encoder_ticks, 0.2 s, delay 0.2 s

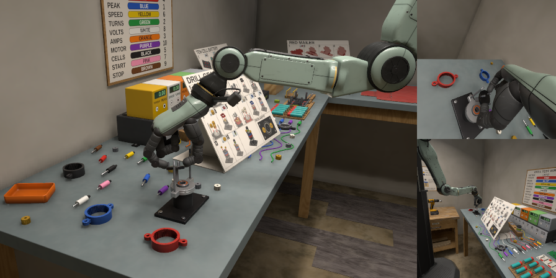R joints -70 15 82 8 -61 -13, 245 581 107, -1 1 -100, 16 99 0, 20, tips 22 29 129, 23 82 131, 8 55 76, -13 52 67. Torso joints 819. Base. Camera -480 778 443, 88 -34 -34, -35 -94 1
1252,2218,2983,2139,1358,1906,20,22,29,129,23,82,131,8,55,76,-13,52,67,819,0,0,2048

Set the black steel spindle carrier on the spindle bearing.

1265,2205,2996,2146,1355,1883,5,22,39,126,25,72,127,8,55,76,-13,52,67,819,0,0,2048
